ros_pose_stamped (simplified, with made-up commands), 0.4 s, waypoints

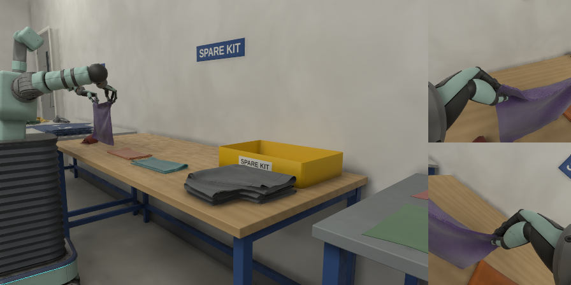R 490 -33 293, 8 22 -97, 99 10 11, 0, tips 11 31 105, 18 37 104, 3 39 106. L 460 202 282, 18 -62 -76, -98 -19 -8, 0, tips 13 -33 105, 18 -42 106, 2 -40 105. Base. Camera -74 -1925 349, 56 81 -16, 82 -57 0
right_pose: {position: {x: 0.4903, y: -0.0327, z: 0.2935}, orientation: {x: -0.661, y: -0.742, z: -0.108, w: 0.042}}
right_gripper: {position: 0.0000}
right_thumb: {thumb_x: 0.0113, thumb_y: 0.0308, thumb_z: 0.1050}
right_index: {index_x: 0.0176, index_y: 0.0370, index_z: 0.1037}
right_middle: {middle_x: 0.0028, middle_y: 0.0390, middle_z: 0.1056}
left_pose: {position: {x: 0.4604, y: 0.2024, z: 0.2817}, orientation: {x: 0.714, y: -0.610, z: 0.287, w: 0.188}}
left_gripper: {position: 0.0000}
left_thumb: {thumb_x: 0.0130, thumb_y: -0.0327, thumb_z: 0.1050}
left_index: {index_x: 0.0185, index_y: -0.0424, index_z: 0.1056}
left_middle: {middle_x: 0.0025, middle_y: -0.0396, middle_z: 0.1047}
base: {forward: 0.0000, left: 0.0000, turn_left: 0.000}

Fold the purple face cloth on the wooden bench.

right_pose: {position: {x: 0.4909, y: -0.0338, z: 0.2936}, orientation: {x: -0.660, y: -0.742, z: -0.113, w: 0.047}}
right_thumb: {thumb_x: 0.0170, thumb_y: 0.0627, thumb_z: 0.0891}
right_index: {index_x: 0.0148, index_y: 0.0203, index_z: 0.0942}
right_middle: {middle_x: 0.0046, middle_y: 0.0288, middle_z: 0.0993}
left_pose: {position: {x: 0.4607, y: 0.2014, z: 0.2817}, orientation: {x: 0.715, y: -0.609, z: 0.287, w: 0.189}}
left_thumb: {thumb_x: 0.0164, thumb_y: -0.0630, thumb_z: 0.0892}
left_index: {index_x: 0.0154, index_y: -0.0216, index_z: 0.0946}
left_middle: {middle_x: 0.0045, middle_y: -0.0310, middle_z: 0.0997}
